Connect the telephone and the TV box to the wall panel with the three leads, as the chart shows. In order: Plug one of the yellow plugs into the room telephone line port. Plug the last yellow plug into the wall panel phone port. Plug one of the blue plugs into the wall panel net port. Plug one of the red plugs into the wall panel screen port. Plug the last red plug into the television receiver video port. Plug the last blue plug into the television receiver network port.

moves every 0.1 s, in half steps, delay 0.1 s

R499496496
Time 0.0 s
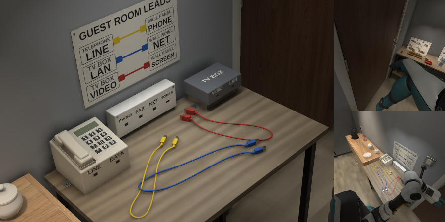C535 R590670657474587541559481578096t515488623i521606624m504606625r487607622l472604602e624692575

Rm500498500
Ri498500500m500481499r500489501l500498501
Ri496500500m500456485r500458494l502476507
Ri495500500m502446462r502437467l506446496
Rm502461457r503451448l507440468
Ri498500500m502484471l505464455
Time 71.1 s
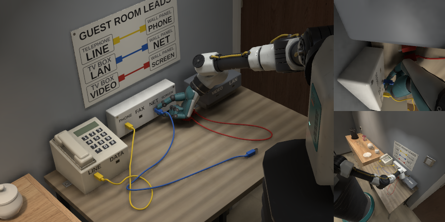C535 R472752615401508487510599489000t515537624i517558625m507545563r490543556l478542551e568683572

R505496490504498505500t500499500i499501500
R508498485506498506500t499497500i497503500
R511498482507500508500t499498500
R514498479507500508500
R516500478505500509500t500499500
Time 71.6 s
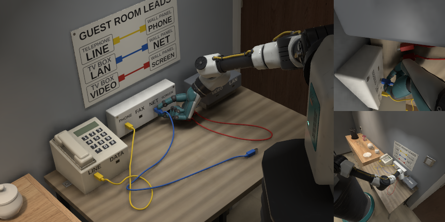C535 R474752613401505487506600494005t515533624i515561625m507545563r490543556l478542551e572681573

R513500481504500507500
R509500487504500505500
R506502492t500503501m499498512r500497510l501497509
Ri500501500
Rt500504500
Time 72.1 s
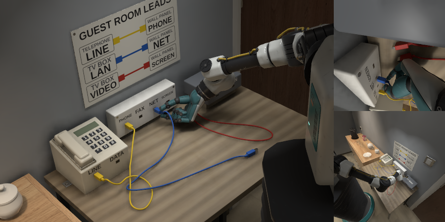C535 R475752611401503487503600497002t515535625i516561625m506543572r490540564l479539558e575679574

Rt500505500
Rt500505500
Rt500505500
Rt501503499i500498500
Rt501508497i501492498m500500498r500501498l500500499
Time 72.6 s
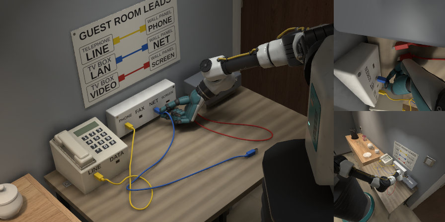C535 R475752611401503487503600497000t515540625i516561625m506543574r490540566l479539560e575679574

R501502498m500500497l500500498
R498500501t501508497i501492497m500500497r500500497l500500497
R494498502t501509497i501491497m500500497r500500497
R491496505t502510497i502490497m500500497r500500497l501501498
R488496508t502511496i502489496m500500497l501501498
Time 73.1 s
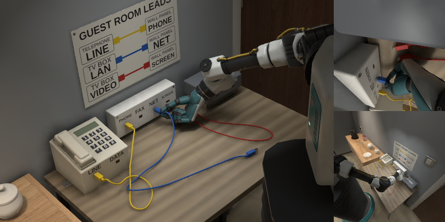C535 R475752611401503486504600497000t514541624i516559625m506544570r490540562l479539556e574680574

R486494508t502512496i502488496m500500497r500501498l501501498
R485492511t503513495i502487495m500500497r500501498l500501498
R483492512t503514495i502485495m500500497r500501498
R483492512i503484494r500501498l500501498
Rt503515494i503483494m500501498r500501498
